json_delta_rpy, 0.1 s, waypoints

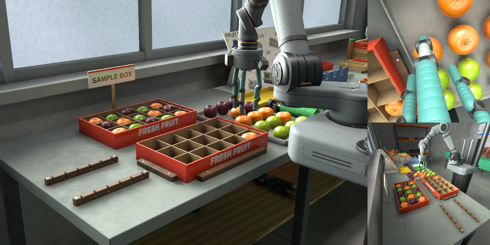R 485 -103 81, 0 1 -100, 43 -90 -1, 65. Base. Camera -337 1021 497, 66 -67 -33, -71 -71 1

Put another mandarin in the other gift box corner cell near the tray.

{"arm": {"position": {"x": 0.1, "y": -0.2, "z": -20.2}, "rotation": {"roll": -0.1, "pitch": -0.1, "yaw": 0.0}}, "base": {"forward": 0.0, "left": -0.1, "turn_left": 0.0}}
